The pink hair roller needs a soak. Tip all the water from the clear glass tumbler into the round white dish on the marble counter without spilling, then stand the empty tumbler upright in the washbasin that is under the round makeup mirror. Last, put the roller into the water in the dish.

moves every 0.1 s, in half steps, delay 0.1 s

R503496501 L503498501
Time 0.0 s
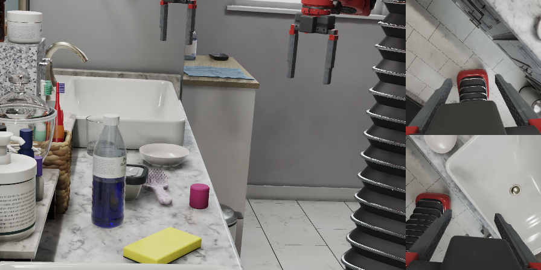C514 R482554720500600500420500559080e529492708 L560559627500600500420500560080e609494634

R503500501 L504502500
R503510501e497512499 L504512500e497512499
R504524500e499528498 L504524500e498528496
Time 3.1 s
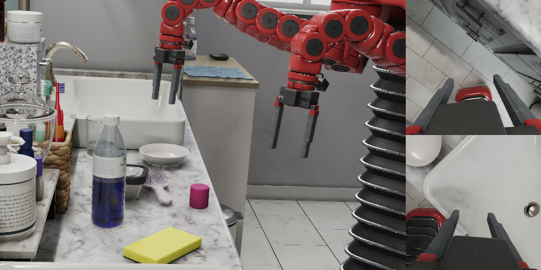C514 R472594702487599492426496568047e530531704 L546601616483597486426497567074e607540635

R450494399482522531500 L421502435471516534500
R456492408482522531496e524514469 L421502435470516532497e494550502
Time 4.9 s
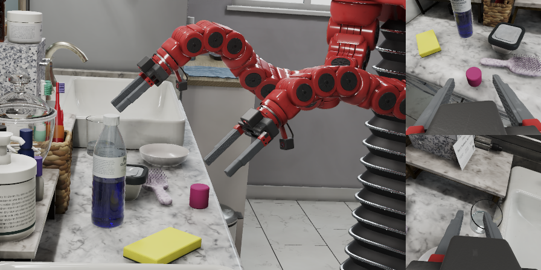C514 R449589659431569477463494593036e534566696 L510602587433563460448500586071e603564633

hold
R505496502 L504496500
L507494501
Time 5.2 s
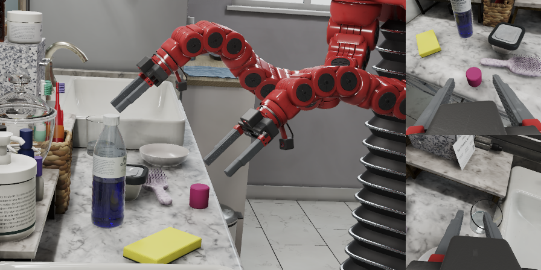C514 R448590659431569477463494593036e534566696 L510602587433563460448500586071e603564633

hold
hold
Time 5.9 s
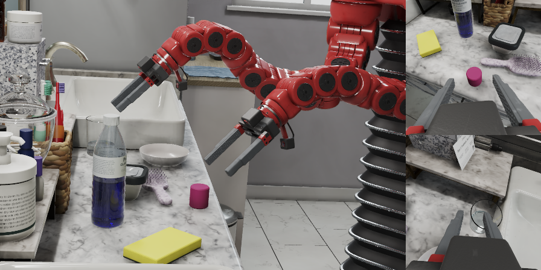C514 R449589659431569477463494593036e534566696 L510601587433563460448500586071e603564633

R477542492 L471542482
R467556488 L460558477
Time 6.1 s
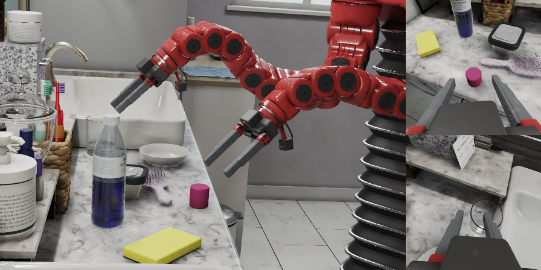C514 R447592659432569477463495593036e533567695 L509604586433563460448500586068e600564632

R466558486 L460556475500500500496
R470550491 L466546480
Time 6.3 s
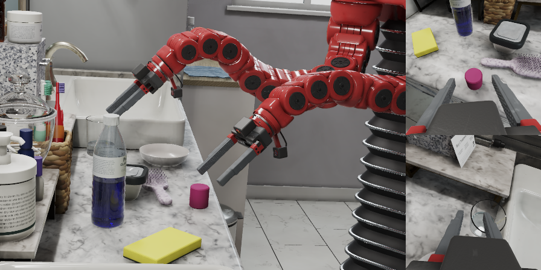C514 R443599657432569477463494593036e532569693 L504611583434563460449500586064e595562631

R481534491 L477532486
L491518493
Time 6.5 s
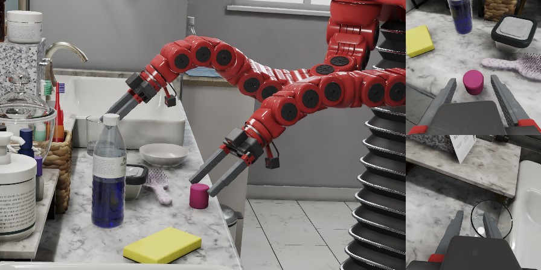C514 R441602657432569477463495593036e532570691 L501614582433563460449500586064e591561631

hold
hold
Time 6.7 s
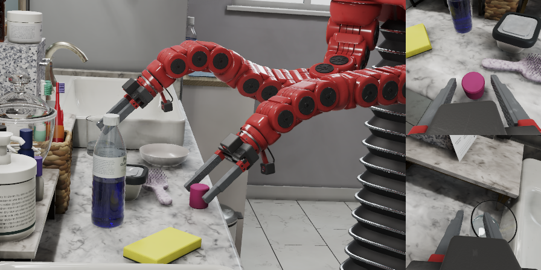C514 R440604656432569477463495593036e532570691 L500615581434563460449500586064e590562632

R504496500500500500464 L505494502498500501472
hold
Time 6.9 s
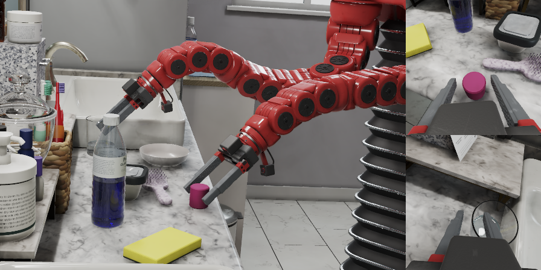C514 R440603656431569477463494593036e532570691 L500615581434563460448500586064e589563632

hold
R503496501 L505496502
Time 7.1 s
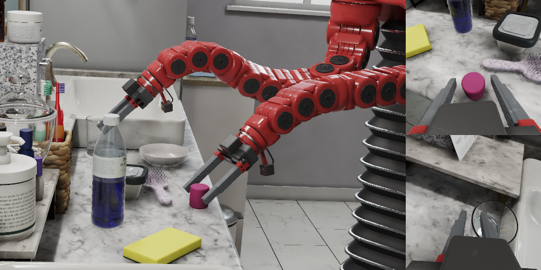C514 R440603656432569477463495593011e532570691 L500615581433563460449500586053e589563632

hold
L506496504501500502494
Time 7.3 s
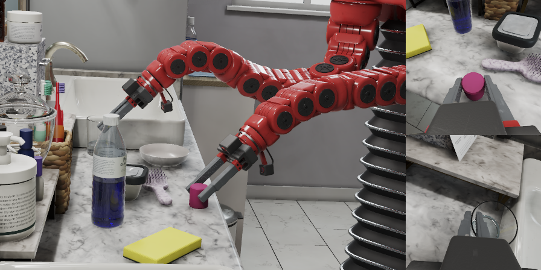C514 R440603656432569477463495593008e531570691 L500615581433563460449500586039e589563632

hold
hold
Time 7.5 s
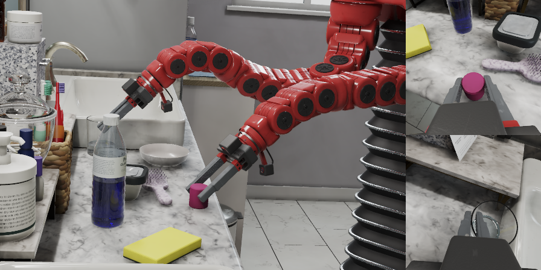C514 R440603656432569477463495593008e531570691 L500615582433563460449500586039e590563632

L507498501
R503496501 L507498501
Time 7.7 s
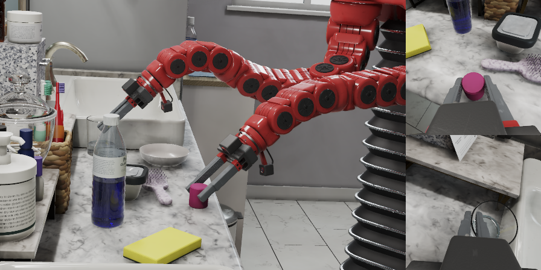C514 R440603656432569477463495593008e531570691 L500615582433563460449500586039e590563632

hold
hold
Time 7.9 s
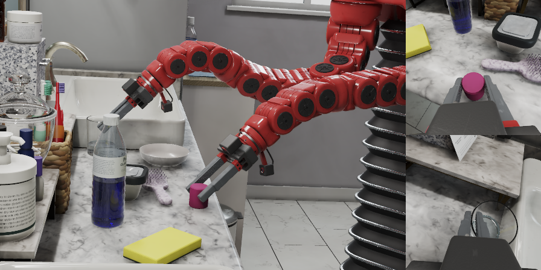C514 R440603656432569477463495593008e531570691 L500615581433563460449500586039e590563632

R502476499 L507474501
R504452494498502501500 L506450504
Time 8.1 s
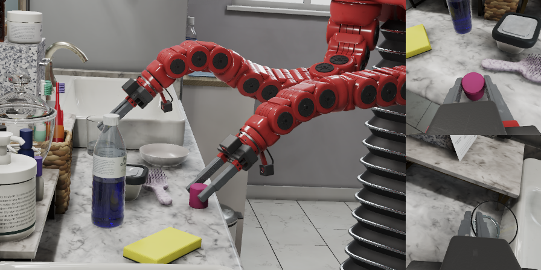C514 R440603656432569477463495593008e531570691 L500615581433563460449500586039e590563632

R514420486494504502500 L502416516e506438500
R527402476490506502500 L498404533
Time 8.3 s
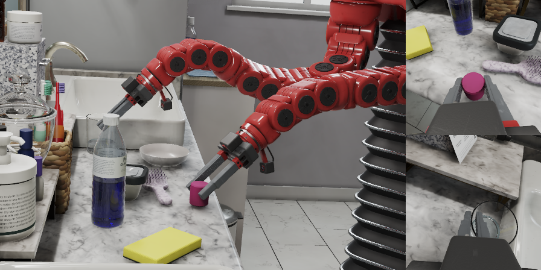C514 R441598655432569477464496593008e532566690 L499609582433562460448500586039e591558631

R544408465481510501500 L496414543
R558428452471514503500 L495438541
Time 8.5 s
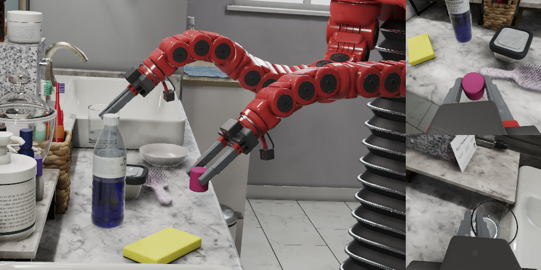C514 R443591653431568476465498594008e533562688 L499602584433562460448500586039e591551633

R568460449466518501500e531532502 L499466529e492536518
R570476445464518502500e526548511 Le495550513
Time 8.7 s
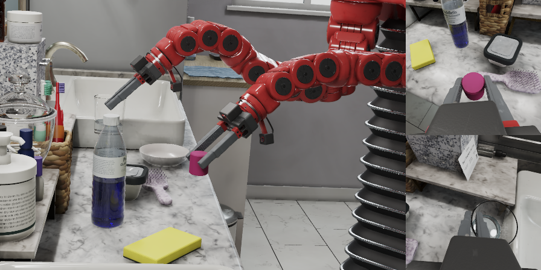C514 R449585648429565472471509595008e536564689 L498597588433563460449500586039e591550634

R570490450466518501500
R568494450466516501500 L504498500
